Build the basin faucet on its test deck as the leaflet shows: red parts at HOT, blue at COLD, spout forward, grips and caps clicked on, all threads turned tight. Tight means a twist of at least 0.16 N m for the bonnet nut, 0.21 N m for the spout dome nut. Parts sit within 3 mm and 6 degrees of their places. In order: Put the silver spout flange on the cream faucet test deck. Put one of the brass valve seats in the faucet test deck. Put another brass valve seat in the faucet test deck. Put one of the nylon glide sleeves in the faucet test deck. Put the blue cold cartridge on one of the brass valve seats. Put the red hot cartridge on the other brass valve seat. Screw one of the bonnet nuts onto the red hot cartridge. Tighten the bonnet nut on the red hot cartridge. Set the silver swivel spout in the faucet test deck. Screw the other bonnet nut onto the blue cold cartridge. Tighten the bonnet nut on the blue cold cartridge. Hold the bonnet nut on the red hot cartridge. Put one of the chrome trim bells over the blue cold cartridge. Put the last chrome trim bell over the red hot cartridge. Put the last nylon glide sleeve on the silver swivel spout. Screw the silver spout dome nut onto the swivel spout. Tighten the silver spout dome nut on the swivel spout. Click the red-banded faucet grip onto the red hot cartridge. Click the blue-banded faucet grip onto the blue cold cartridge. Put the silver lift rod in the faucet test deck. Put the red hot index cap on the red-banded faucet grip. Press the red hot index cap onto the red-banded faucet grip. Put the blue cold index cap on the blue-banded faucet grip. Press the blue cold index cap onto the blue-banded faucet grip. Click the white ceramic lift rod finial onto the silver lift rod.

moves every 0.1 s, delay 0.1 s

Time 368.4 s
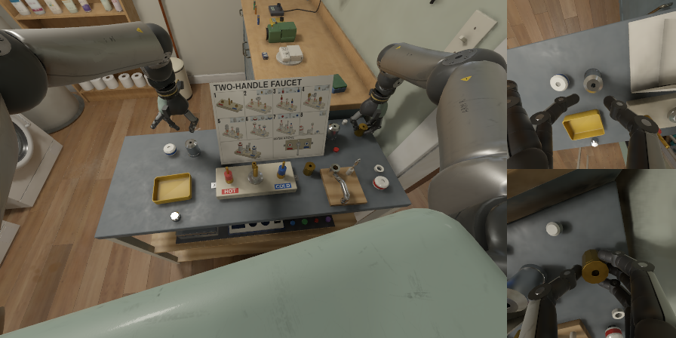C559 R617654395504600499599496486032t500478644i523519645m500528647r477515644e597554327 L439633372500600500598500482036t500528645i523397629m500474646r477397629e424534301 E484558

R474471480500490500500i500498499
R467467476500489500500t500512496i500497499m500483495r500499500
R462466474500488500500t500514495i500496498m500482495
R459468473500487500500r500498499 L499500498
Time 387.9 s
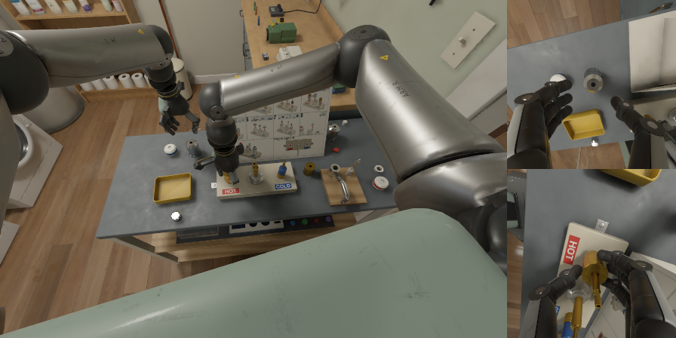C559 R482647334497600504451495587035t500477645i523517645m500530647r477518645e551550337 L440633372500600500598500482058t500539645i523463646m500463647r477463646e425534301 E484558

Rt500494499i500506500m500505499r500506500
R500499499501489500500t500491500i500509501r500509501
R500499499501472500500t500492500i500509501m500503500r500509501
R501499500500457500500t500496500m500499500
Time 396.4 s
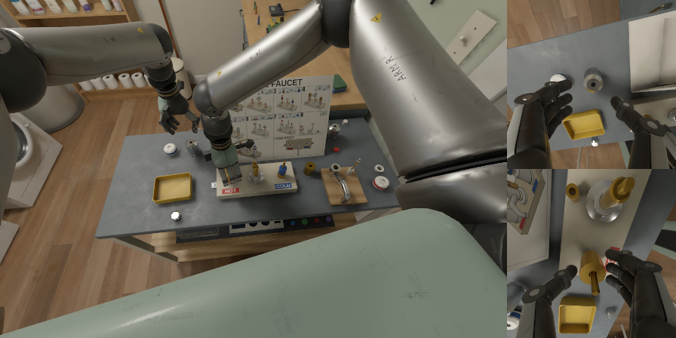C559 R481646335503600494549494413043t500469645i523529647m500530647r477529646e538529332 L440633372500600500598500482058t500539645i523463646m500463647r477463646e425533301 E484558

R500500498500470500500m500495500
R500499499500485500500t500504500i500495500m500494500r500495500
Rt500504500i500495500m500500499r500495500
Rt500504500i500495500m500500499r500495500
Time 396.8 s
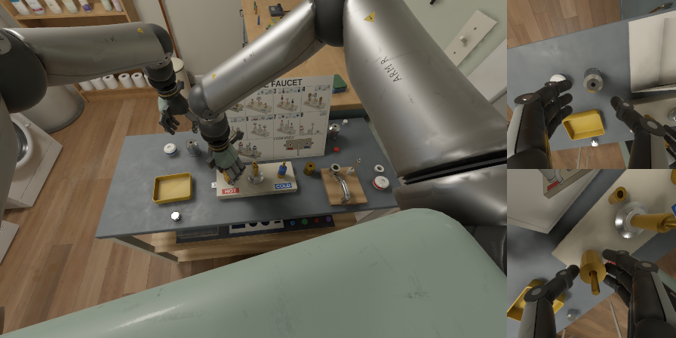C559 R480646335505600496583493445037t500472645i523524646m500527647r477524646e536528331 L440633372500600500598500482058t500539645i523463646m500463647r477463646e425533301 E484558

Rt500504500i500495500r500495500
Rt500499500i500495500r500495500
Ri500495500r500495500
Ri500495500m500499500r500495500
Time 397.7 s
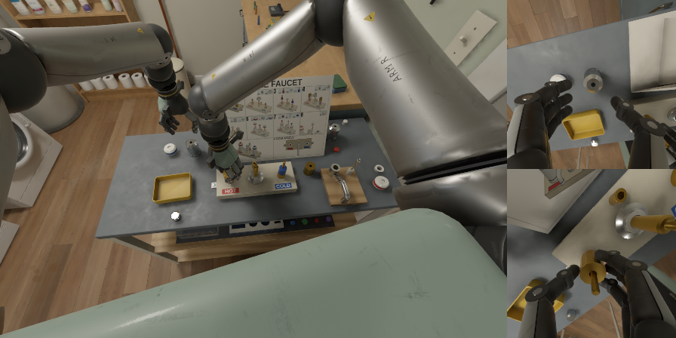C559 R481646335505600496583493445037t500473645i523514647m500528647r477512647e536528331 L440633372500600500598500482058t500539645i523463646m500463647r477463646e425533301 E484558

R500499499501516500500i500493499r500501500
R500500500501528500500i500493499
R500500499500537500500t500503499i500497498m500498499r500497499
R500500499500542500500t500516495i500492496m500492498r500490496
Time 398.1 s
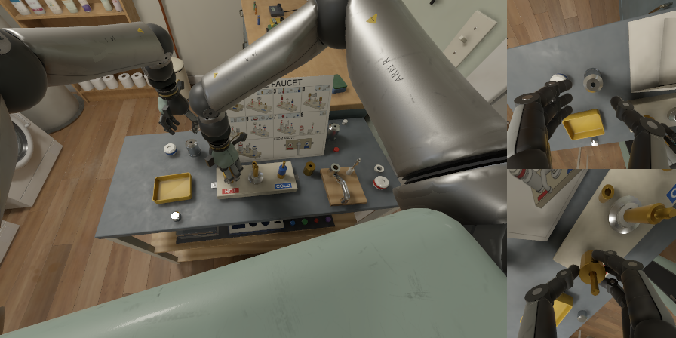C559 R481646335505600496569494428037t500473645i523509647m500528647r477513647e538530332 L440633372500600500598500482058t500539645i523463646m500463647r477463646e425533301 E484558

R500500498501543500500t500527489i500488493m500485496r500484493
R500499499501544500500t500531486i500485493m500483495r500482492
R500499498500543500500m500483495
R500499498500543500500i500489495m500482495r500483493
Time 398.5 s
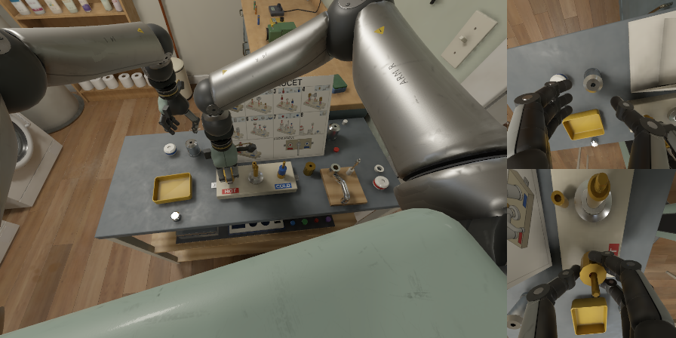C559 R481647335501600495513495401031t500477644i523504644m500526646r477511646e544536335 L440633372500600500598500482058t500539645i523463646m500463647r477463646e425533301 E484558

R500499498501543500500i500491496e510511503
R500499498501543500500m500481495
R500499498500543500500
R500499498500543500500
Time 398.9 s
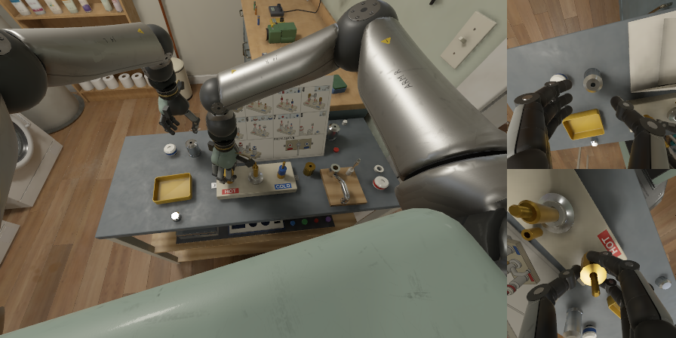C559 R481647335497600496451495413031t500477644i523502644m500526646r477511646e549542336 L440633372500600500598500482058t500539645i523463646m500463647r477463646e425533301 E484558

R499499498500543499500e505510502
R499499498500543499500
R499499498500543500500
R499499498500543500500i500493497r500483492
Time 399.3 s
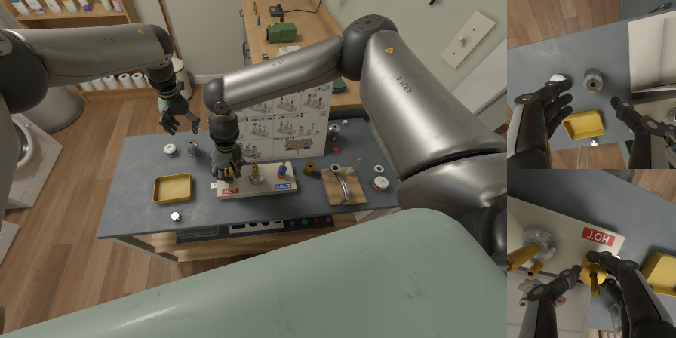C559 R481647335495600498409495459031t500477644i523502644m500526646r477511646e552547337 L440633372500600500598500482058t500539645i523463646m500463647r477463646e425533301 E484558

R499499498500543499500e499508500 Le503503501
R500499499500498500500i500497498m500481494r500481491
Ri500501500m500479493
hold
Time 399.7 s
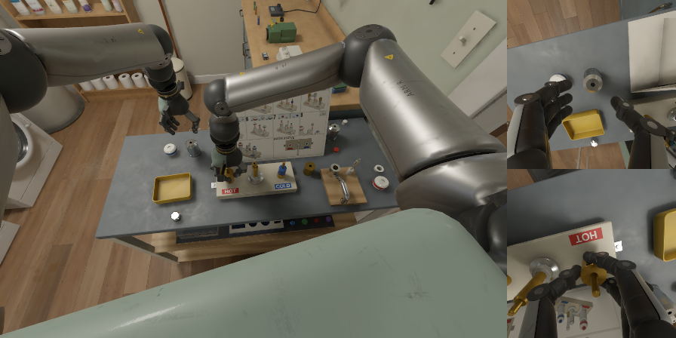C559 R482647335494600500400494496031t500478644i523499643m500527647r477511646e554549337 L440633372500600500598500482058t500539645i523463646m500463647r477463646e425533301 E484558

Ri500497499r500484493
hold
Rt500525489m500481494r500485493
R499499497t500512496i500499500m500491498r500493497
R499499495t500501500i500500499m500499500r500500499
Rt500499500i500501500m500501500r500501500
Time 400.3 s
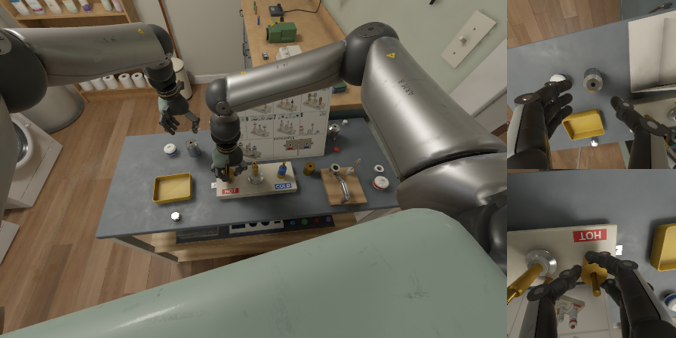C559 R482647335494600500401494489031t500478643i523500644m500527647r477510646e554549337 L440633372500600500598500482058t500539645i523463646m500463647r477463646e425533301 E484558

hold
Rt500500499i500502501m500501500r500501500
R500499495t500499500i500504501m500501500r500503500
R500499495t500495500i500510501m500505500r500507499
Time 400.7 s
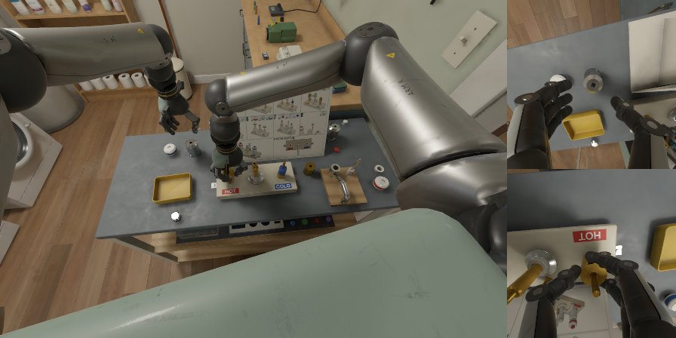C559 R482647335494600500401494489035t500475644i523500643m500528647r477512647e554549337 L440633372500600500598500482058t500539645i523463646m500463647r477463646e425533301 E484558

Rt500489501i500521502m500508500r500514499
Rt500486501i500530503m500508500r500519499
Rt500491501i500527502m500505500r500521499
Rt500496500i500515501m500501500r500510500
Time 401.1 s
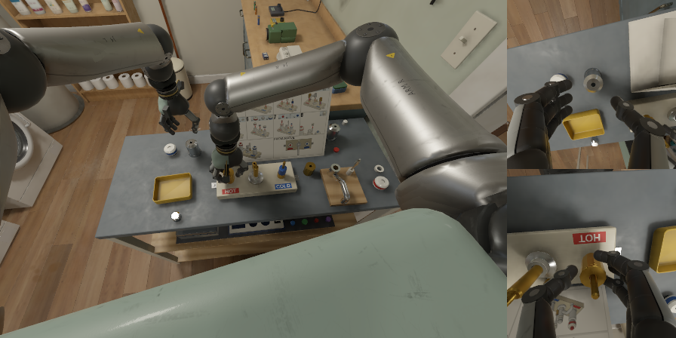C559 R482647334494600499401494488050t500467644i523517645m500535647r477524646e554549337 L440633372500600500598500482058t500539645i523463646m500463647r477463646e425533301 E484558

Rt500501500i500505500r500501500
Rm500498500r500496501
Rt500503501m500497500
Rt500503500
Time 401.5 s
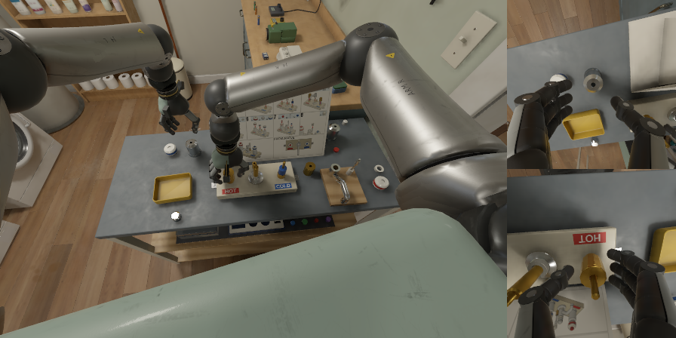C559 R482647334494600499401494488054t500464645i523532646m500536647r477533646e554549337 L440633372500600500598500482058t500539645i523463646m500463647r477463646e425533301 E484558

Rm500497500
Rm500497500
R500494499
R500486499e500490500
R501475499500499500500e500475499
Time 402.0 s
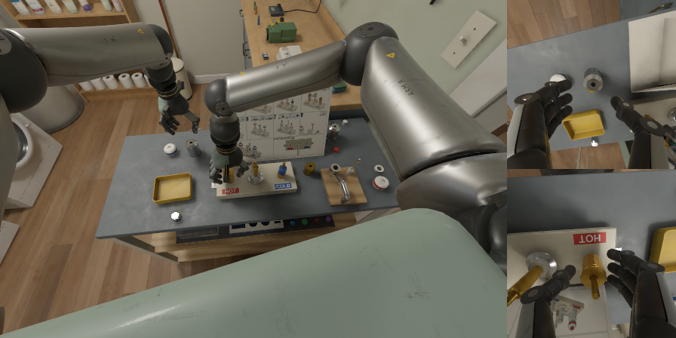C559 R482646334494600499401494488048t500467645i523532646m500532647r477531647e554548337 L440633372500600500598500482058t500539645i523463646m500463647r477463646e425533301 E484558

R502466499500496500500m500499500r500499500e502469498
R508460497500488500500t500504500i500497501m500495500r500496500e508462496
R518459495500479499500t500505500i500493501m500494500r500495500e515459494
R531470492500471499500i500496500m500494500r500495500e527469494
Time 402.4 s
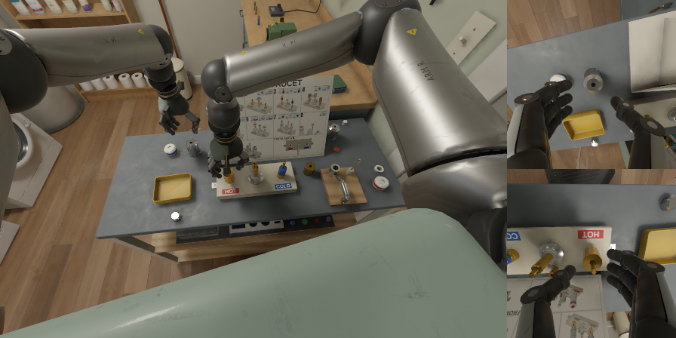C559 R483633333494600499402494480046t500467645i523531646m500531647r477530647e556536336 L440633372500600500598500482058t500539645i523463646m500463647r477463646e425533301 E484558

R543489489500466500500t500505500i500495500m500494500r500495500e538487495
R550502489500464500500t500505500i500495500r500495500e541495494
R552505491500461499500t500505500e541496493
R551506491500459499500t500503499i500498499m500497499e540498491
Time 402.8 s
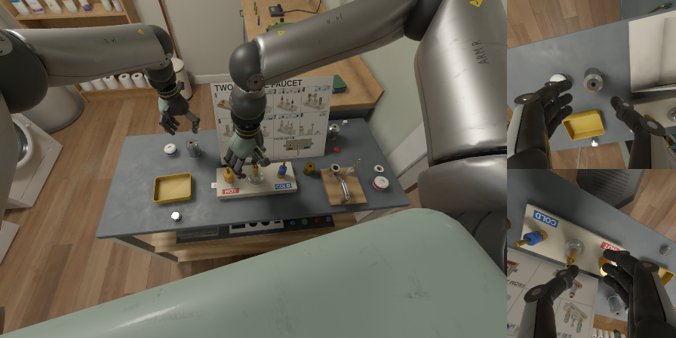C559 R500626330496600497423495436033t500472645i523525647m500524647r477524647e571527333 L440633372500600500598500482058t500539645i523463646m500463647r477463646e425533301 E484558

R550506491500457500500t500500501i500499500m500499500e541498488
R550506492500455500500t500501500m500501500e543505487
R550505493501455500500m500501500
R551506493501454499500
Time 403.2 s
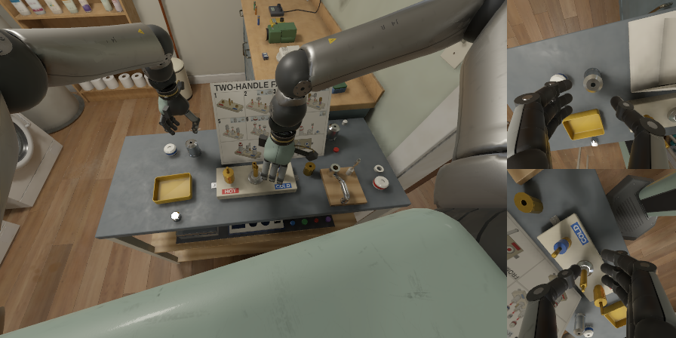C559 R522629327498600496476495403030t500475645i523523647m500522647r477522647e590527328 L440633372500600500598500482058t500539645i523463646m500463647r477463646e425533301 E484558

R551505494501453499500
R550505494501454500500t500501500
R551505494500455500500
R551505494500456500500e542513465
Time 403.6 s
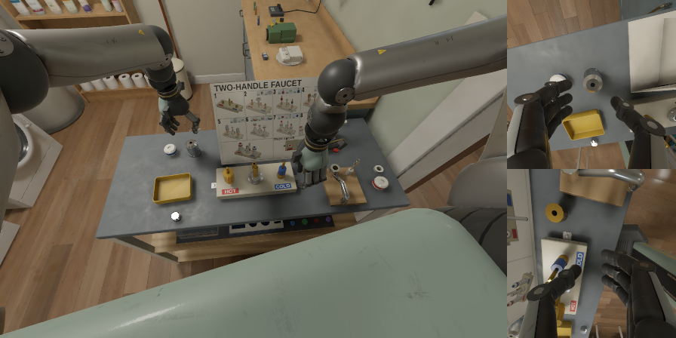C559 R544632324501600497543497410029t500475645i523523647m500523647r477522647e610531317 L440633372500600500598500482058t500539645i523463646m500463647r477463646e425534301 E484558

R550506494501457500500e542516460
R546506494501459500500e538520459
R541506495500461500500
R533507496500464500500
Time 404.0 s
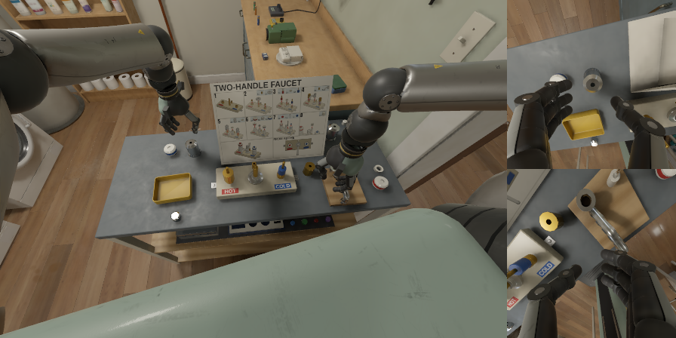C559 R566635322502600499588498453029t500476645i523523647m500523647r477522647e628538300 L439633372500600500598500482058t500539645i523463646m500463647r477463646e425534301 E484558

R526508496500467500500
R517508497501475500500
R509507498501483500500
R504505499500490499500
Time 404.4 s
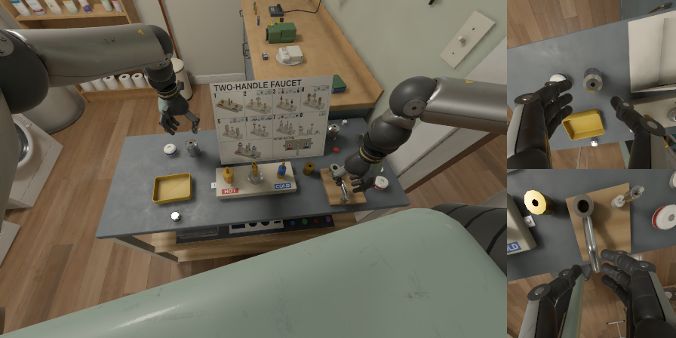C559 R578639321501600500600499498029t500476645i523523647m500523647r477522647e636547287 L439633372500600500598500482058t500539645i523463646m500463647r477463646e425534301 E484558

hold
hold
hold
hold
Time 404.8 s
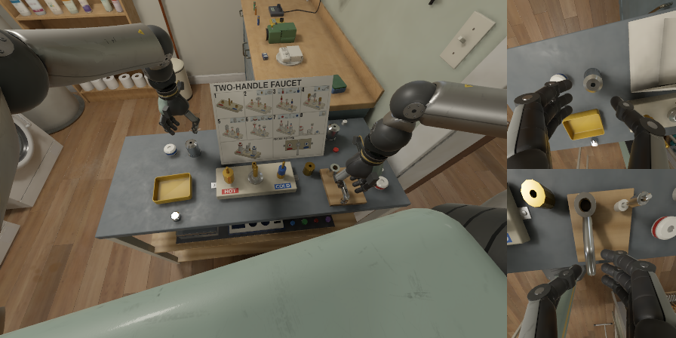C559 R579640321502600500600498507029t500476645i523523647m500523647r477522647e637547286 L439633372500600500598500482058t500539645i523463646m500463647r477463646e425534301 E484558

hold
Re500504499
R499499498
R499499498
hold
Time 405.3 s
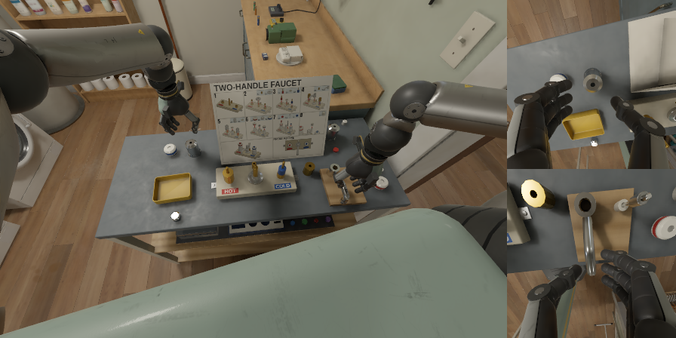C559 R579640321502600500600498507029t500476645i523523647m500523647r477522647e637548286 L439633372500600500598500482058t500539645i523463646m500463647r477463646e425534301 E484558

hold
R499504500
R499510500
R499513500501500501500
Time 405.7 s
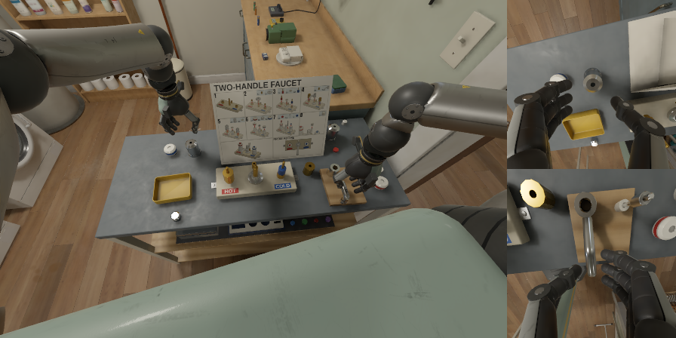C559 R579642322502600500600498507029t500476645i523523647m500523647r477522647e637548287 L439633372500600500598500482058t500539645i523463646m500463647r477463646e425534302 E484558

R499513499
R499510499
R499506499e498504504 Le502502501
R499503499
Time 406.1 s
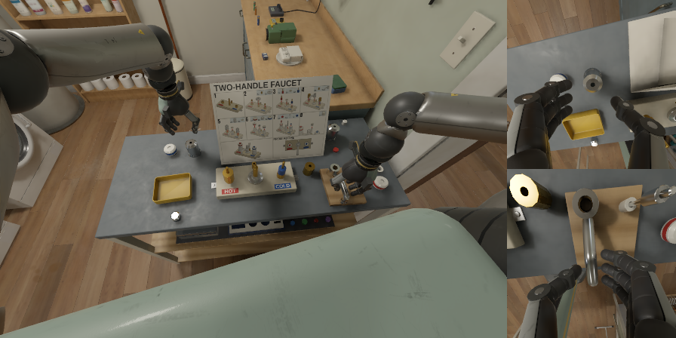C559 R578647322501600500600499507029t500476645i523523647m500523647r477522647e636548288 L439633372500600500598500482058t500539645i523463646m500463647r477463646e425534301 E484558

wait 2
Rt500501500i500498500m500498500r500498500
Rt500505500i500495500m500495500r500495500
Ri500495500r500495500
Rt500505500i500495500m500495500r500495500
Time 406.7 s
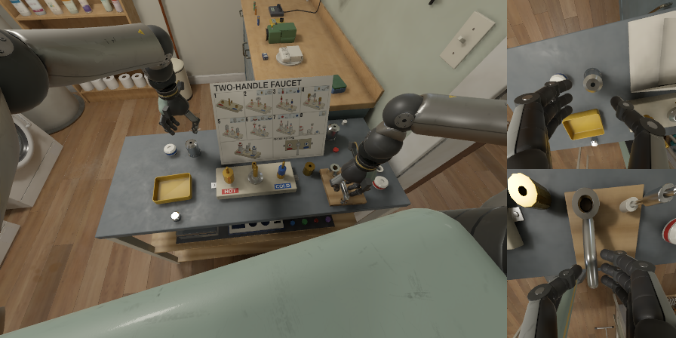C559 R578648322501600501600499507026t500477645i523521647m500521647r477521647e636549288 L439633372500600500598500482058t500539645i523463646m500463647r477463646e425534301 E484558

Rt500505500i500494500m500495500r500495500
Rt500505500i500494500m500495500r500495500
Rt500500501i500494500m500495500r500494500
Rt500505498i500497499m500498499r500497499
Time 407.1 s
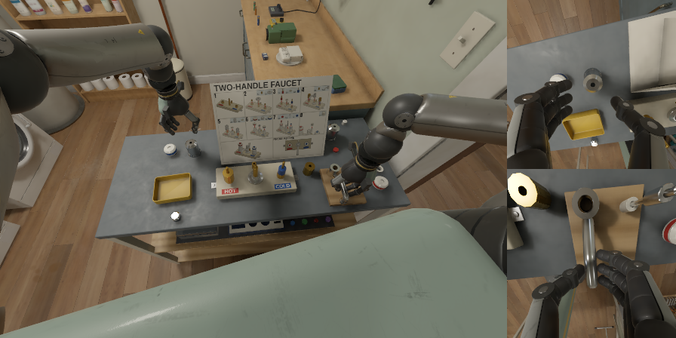C559 R578648322501600501600499507016t500482645i523516647m500516647r477516647e636549288 L439633372500600500598500482058t500539645i523463646m500463647r477463646e425534301 E484558

Rt500515494i500493497m500494497r500493497
Rt500525488i500488494m500490495r500490495
Rt500526487i500486494m500487495r500487495
Rt500526487i500485494m500487495r500486494
hold
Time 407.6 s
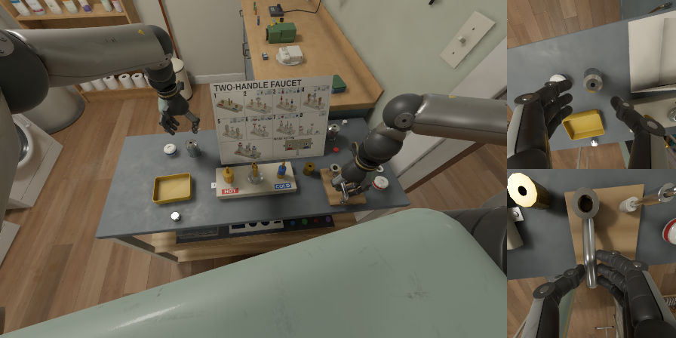C559 R578648322501600500600499507013t500483645i523514647m500514646r477514647e636549288 L439633372500600500598500482058t500539645i523463646m500463647r477463646e425534301 E484558

hold
R499495500497500498500
R499492502495500495500
R499490502
R499489500
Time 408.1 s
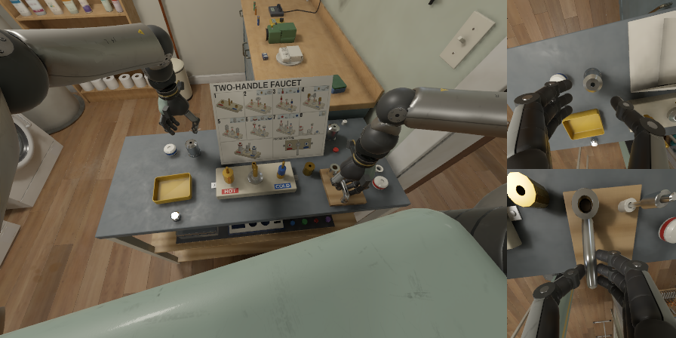C559 R578646323505600496600495507013t500484645i523514647m500514646r477514646e634548292 L439633372500600500598500482058t500539645i523463646m500463647r477463646e425534301 E484558

R500492499500500500500
R500496499
R500497499
hold
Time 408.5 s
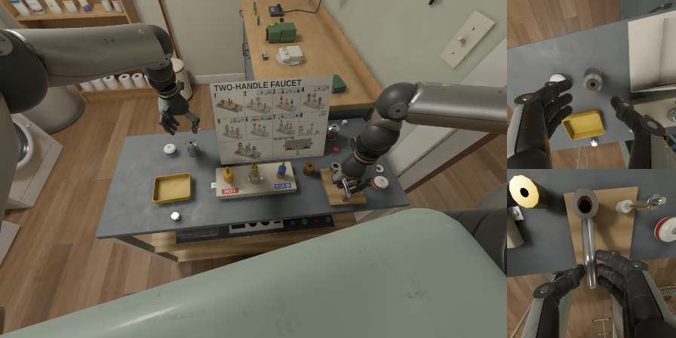C559 R578644323505600495600495507013t500484645i523514647m500514646r477514646e633547293 L439633372500600500598500482058t500539645i523463646m500463647r477463646e425533301 E484558

R499497499
R499490499
R498482499
R495475498
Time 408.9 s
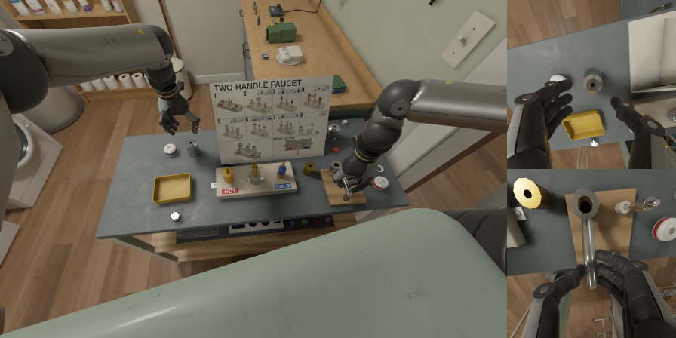C559 R578641323505600495600495507013t500484645i523514647m500514646r477514646e634547292 L439633372500600500598500482058t500539645i523463646m500463647r477463646e425534301 E484558

R490471498e495484506
R478470497500499500500e486474518
R464470497e475466530
R454473495500499499500e466465538
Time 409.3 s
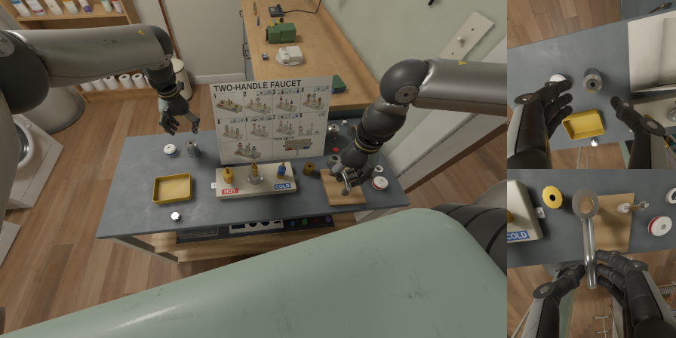C559 R571630322505600496600495508013t500484645i523514647m500514646r477514646e631541295 L439633372500600500598500482058t500539645i523463646m500463647r477463646e424534302 E484558

R450476495500498500500e462467537
R448481494500498500500e457471537
R448484494e454473534
R448488494500499501500e450480531
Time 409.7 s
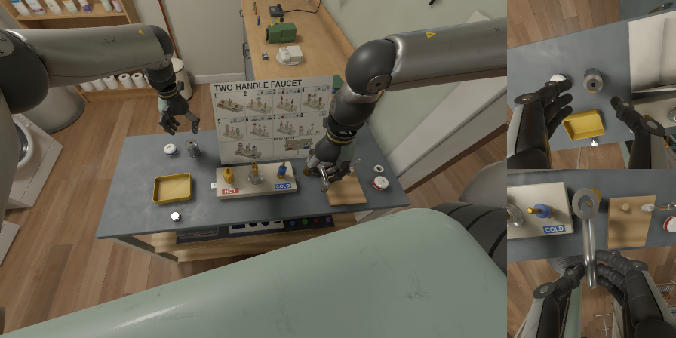C559 R550621320507600496599494510013t500484645i523514647m500514646r477514646e616526311 L439633372500600500598500482058t500539645i523463646m500463647r477463646e425534301 E484558

R447492495500498501500e449484528
R451495495e450488523
R457497495500498500500
R465498496
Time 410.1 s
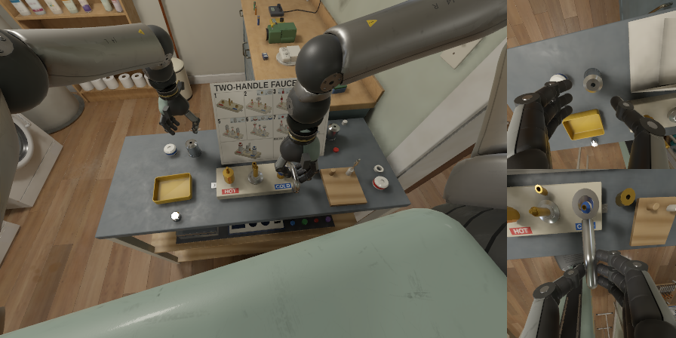C559 R529618318507600496599494512013t500484645i523514647m500514646r477514646e594518323 L440633372500600500598500482058t500539645i523463646m500463647r477463646e425533301 E484558

R472499496501499501500
R481500497501499501500
R488500498500498501500
R493499498
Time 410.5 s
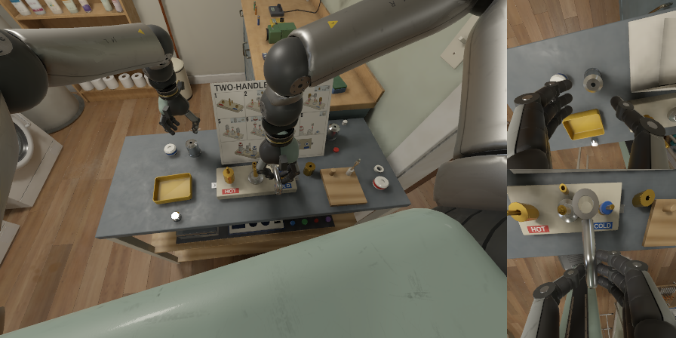C559 R518619318506600496599494514013t500484645i523514647m500514646r477514646e581517328 L440633372500600500598500482058t500539645i523463646m500463647r477463646e425533301 E484558

hold
hold
hold
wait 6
R494499498501500501500
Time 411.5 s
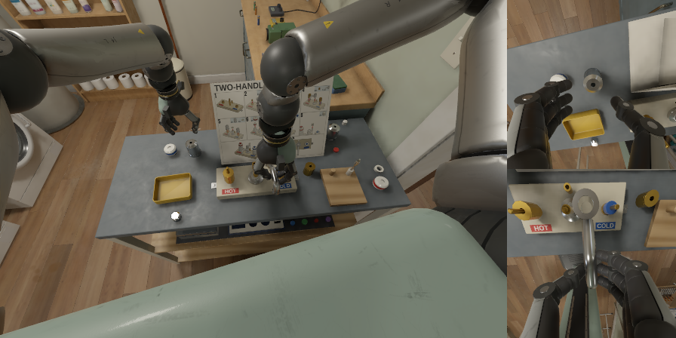C559 R517619317506600496599495515013t500484645i523514647m500514646r477514646e580517328 L440633372500600500598500482058t500539645i523463646m500463647r477463646e425533301 E484558

R488499497501500502500
R484499496501501502500
R483500496501501502500
R484503496501500502500
